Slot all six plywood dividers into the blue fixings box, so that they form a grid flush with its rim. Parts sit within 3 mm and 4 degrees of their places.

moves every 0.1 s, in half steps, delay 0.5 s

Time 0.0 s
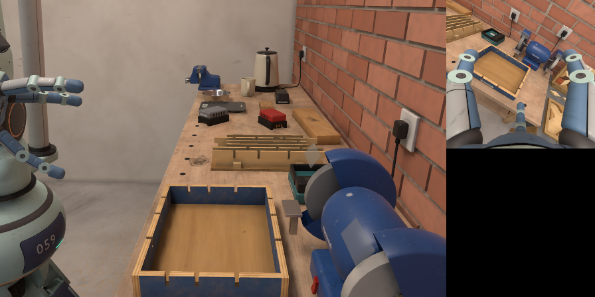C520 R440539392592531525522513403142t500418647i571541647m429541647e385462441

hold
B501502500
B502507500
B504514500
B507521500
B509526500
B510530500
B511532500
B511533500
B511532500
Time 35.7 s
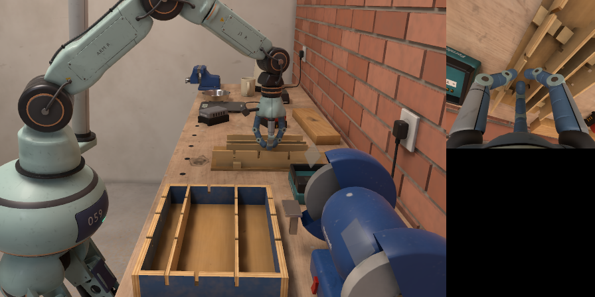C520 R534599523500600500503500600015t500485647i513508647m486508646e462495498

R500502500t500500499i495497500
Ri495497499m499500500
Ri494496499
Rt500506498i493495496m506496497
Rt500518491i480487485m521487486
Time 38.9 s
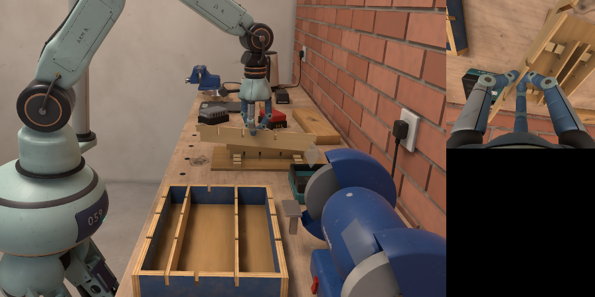C520 R519581505501600500532499595000t500489646i504504645m495505644e446478488

R443500409500536502500
R450500405499536502500
R460500401499536502500
R467500399498538500500
R477502396498538500500
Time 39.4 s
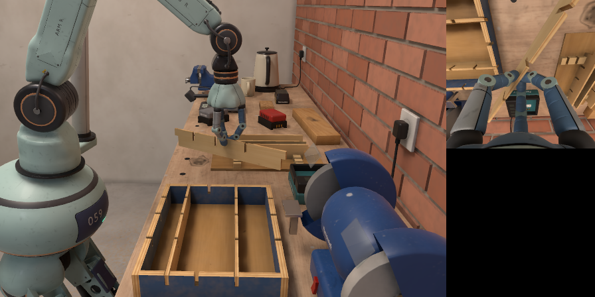C520 R500580481501600501559499580000t500489646i504504645m495505644e429469479

R485504397500538502500
R497508402500538502500
R505512410498538500500
R510514422498538500500
R511516436498536500500
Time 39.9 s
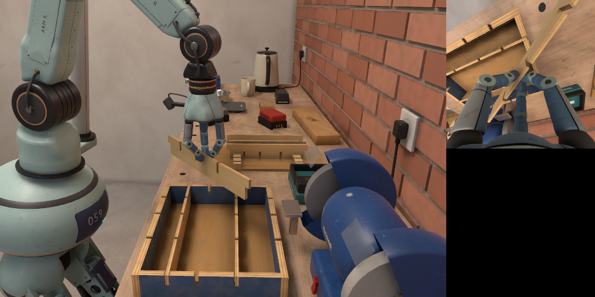C520 R488580455501600501584499555000t500489646i504504645m495505644e420466474

R510522448498536500500
R510524463500534500500
R509522479500524500500
R506516492500514500500
R501510498500508500500
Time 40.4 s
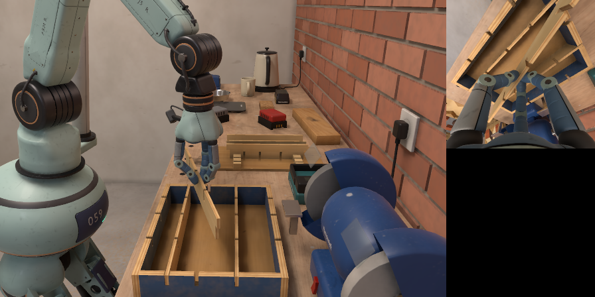C520 R488583430501600502598499521000t500489646i504504645m495505644e426469466

hold
R500500500498500499500
hold
hold
hold
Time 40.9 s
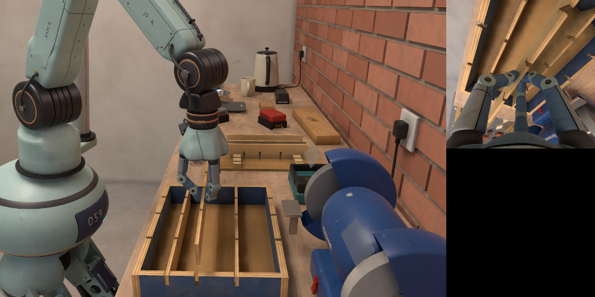C520 R490589423500600502600500498000t500489646i504504645m495505644e432473460

hold
R502506501502500501500
R505512503504500501500
R504512501
R502510500
R500508498
R500506498
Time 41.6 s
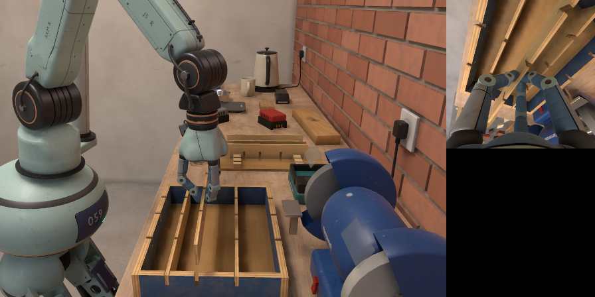C520 R490589423501600501600499497000t500489646i504504645m495505644e432473460

R500506498
R500506498498500499500
R500510500496500499500
R500514502
R500520502
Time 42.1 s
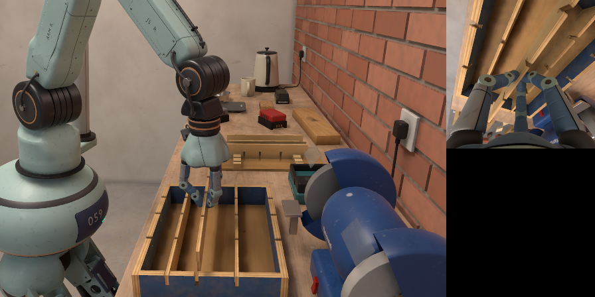C520 R491592423501600503600499497000t500489646i504504645m495505644e434474458

R499522502
R497518503
R498512500
R498510500
R499510502
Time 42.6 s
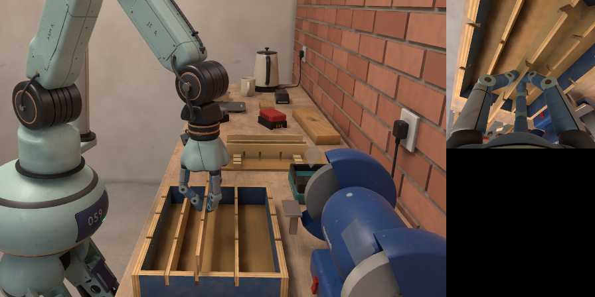C520 R491595423501600501600499497000t500489646i504504645m495505644e435475458

R500508502
R502506501
R500504502
R499504502
R496504501
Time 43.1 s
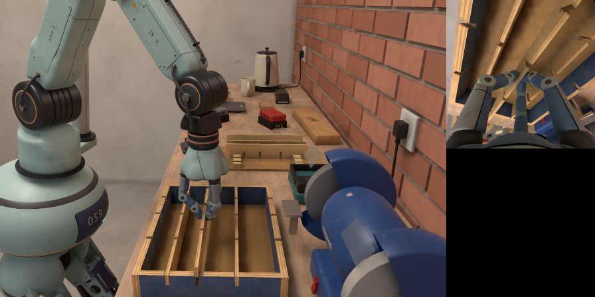C520 R490599423501600501600499497000t500489646i504504645m494505644e437476457

R496504501
R500508500
R502510500
R502514500
R502516500498500500500
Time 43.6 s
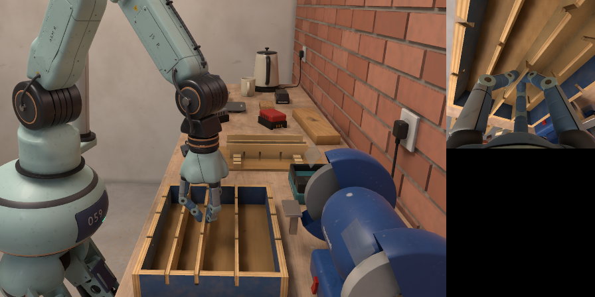C520 R490601423501600501600499497000t500489646i504504645m494505644e438477457

R502510500
Rm530481471
R500500498
hold
Rt500523486i474484477m524485479
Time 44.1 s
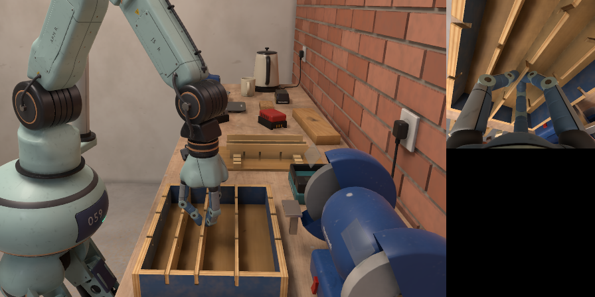C520 R490603424501600501600499497000t500489646i504504645m495505644e439478456

Rt500508496i490494494m509494494
R500498498t500499500i501500500m499500500
R504498499t500497500i502501500m497501500
R506500499t500496500i504502500m496502500
R504500499t500493500i509504500m494503501
Rt500493499m493503501
Rt500495500i507503501m494503502
Rt500501500i504501501
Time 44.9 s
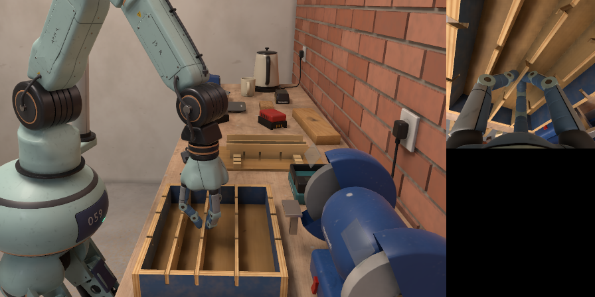C520 R490604424501600500600499497003t500487646i505505646m494505645e440478456

R500496500m498501501
R500482500
R500464500m499500500
R501446504501498498500
R502436510501494496500t500501500i499500500
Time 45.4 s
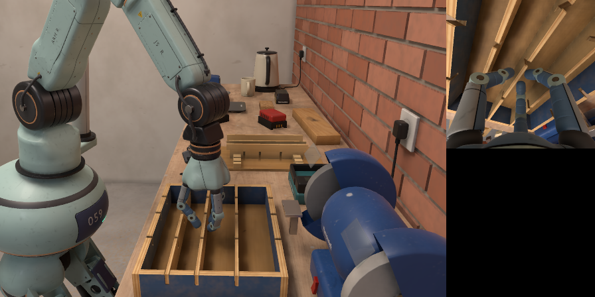C520 R491604423501600500600499497021t500478646i514509646m486509646e440478456

R508432525503486487500t500505498i492495497m507496497
R514434542505482478500t500503500i498499500m502498500
R518448549506480474500t500507497i490494495m510494495
R519460555506478472500t500500501i502501501m499501501
R522472556508478471500t500504498i494496497m506497497
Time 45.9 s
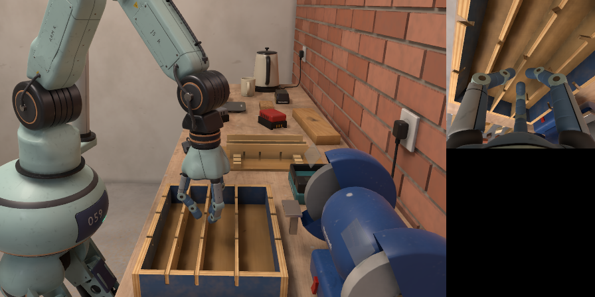C520 R491597424502600500600498498021t500481646i516509647m484509646e436475458

R522478558509480471500t500497502i505503503m496503503
R523484560509480471500i504502502
R523490562512478472500
R524494566512478472500m498501501
R527496570512478472500
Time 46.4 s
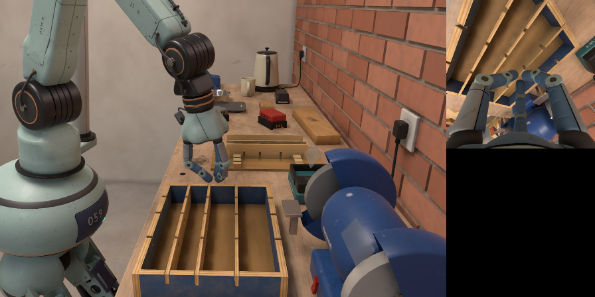C520 R496581435521598506597479514007t500487645i509505644m491505644e423467467

R528498573512476474500
R531500577513474476500
R535502584511472477500
R539502592509470479500
R539502595506470484500
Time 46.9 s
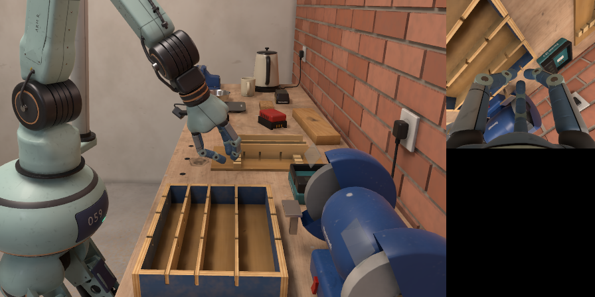C520 R503577453543588521583452529015t500484646i513508647m487508646e418465471

R540502597503470489500
R540500599499470494500
R542500599493470498500
R542500597486470501500
R541500595483472504500
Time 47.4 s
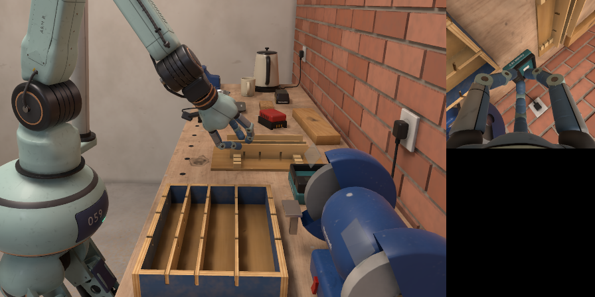C520 R512576475554574541561433541015t500484647i513508647m487508647e423467471

R538504590479474507500
R535508584476476510500
R533510578476478510500
R531514571473478509500
R527520561473478509500
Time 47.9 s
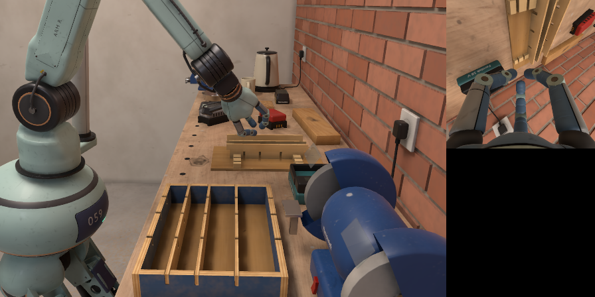C520 R523577503543574551544433560015t500484647i513508647m487508647e433470475

R523522554472478511500
R519524545472480511500
R515526537471480509500
R511530530472480511500
R510530524472480511500
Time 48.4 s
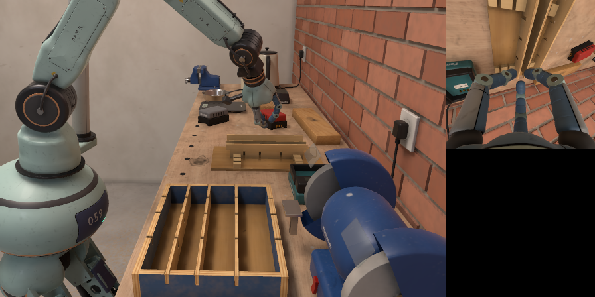C520 R532579525525588540533453582015t500484647i513508647m487508647e444477485

R508530517474480510500
R505530511476480510500
R504526507483486508500
R501520504491490504500
R500512500
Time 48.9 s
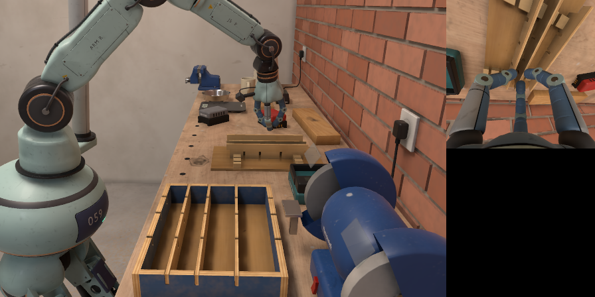C520 R536587536510598518518481596015t500484647i513508647m487508647e456489498

R500504500500498500500
hold
hold
hold
R500514500
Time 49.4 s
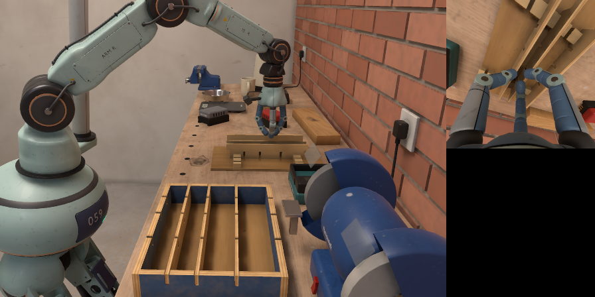C520 R537594539500600500504500600015t500484647i513508647m487508647e463499506

R500530500
R500534500
R502528501
R502520500
R500516500t500505500i496498500m504497500
R500510500
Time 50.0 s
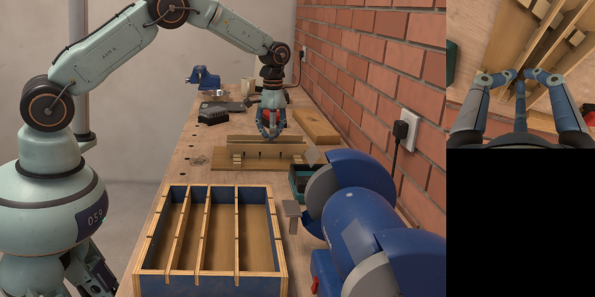C520 R537597539500600500503500600015t500484647i513508647m487508647e464500506

R500506500t500505500i495497500m504497500
Rt500499500i495497500m500500499
Rt500499499i495497499
Ri495496499
Rt500508497i493495496m506496497
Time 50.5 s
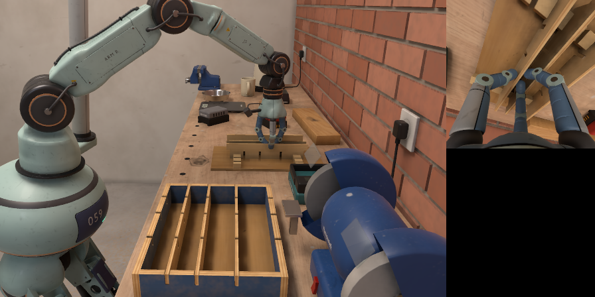C520 R537603539500600500503500600012t500486647i512507647m488507647e466503507

Rt500520490i480487484m521488486
Rt500529482i470481471m531482474
R500498500t500530479i468479466m532481470
R500490502
R500480502i469480467
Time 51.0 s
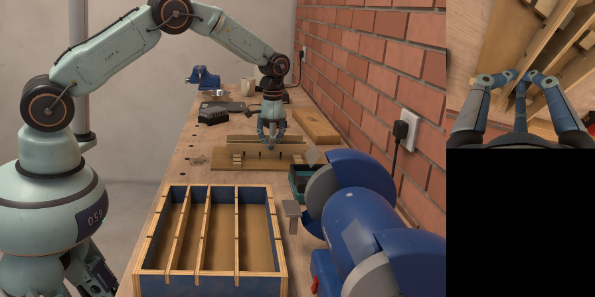C520 R537604539500600500503500600008t500485647i507505647m489506646e466503507

R500466502
R500454500
R498448500
R498448500
R500462500
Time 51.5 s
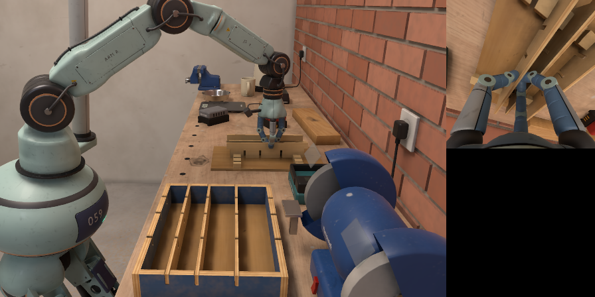C520 R538602538500600500503500600000t500489646i504504645m495504644e466503507

R502476500
R500488500
hold
R500500500
hold
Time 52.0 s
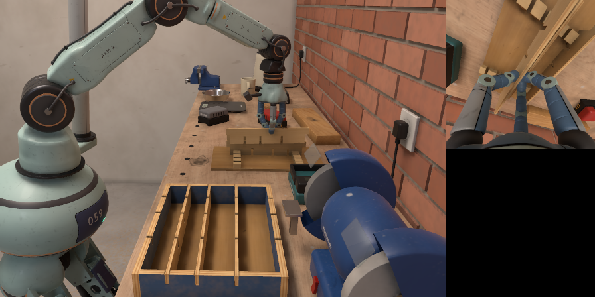C520 R537590539500600500503500600000t500489646i504504645m495505644e463498505

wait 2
R496484493
R493466481
R486460460
R478466442
R471474423
